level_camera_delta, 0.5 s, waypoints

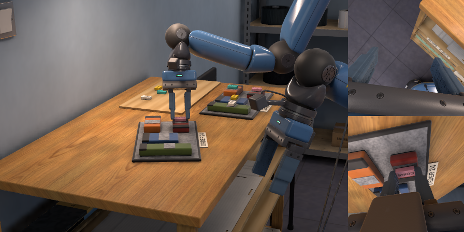R 10 465 1412, 1 92 -40, 100 0 1, 31. L 175 434 927, -37 92 -14, -16 8 98, 94. Base. Camera 512, 0 31 95, 100 2 0

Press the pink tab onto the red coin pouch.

R500500500500500501511 L500500500 B500500500
